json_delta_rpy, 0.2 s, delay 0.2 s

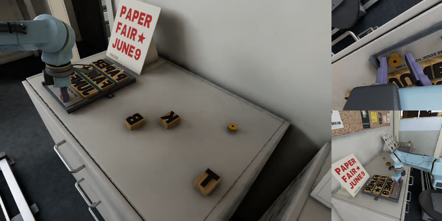R 435 300 34, -14 4 -99, 27 96 0, 38. Base. Camera 305 -266 434, 53 52 -67, 71 -70 2

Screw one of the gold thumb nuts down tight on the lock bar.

{"arm": {"position": {"x": 6.6, "y": 1.2, "z": 0.0}, "rotation": {"roll": 0.1, "pitch": -0.1, "yaw": 21.7}}}
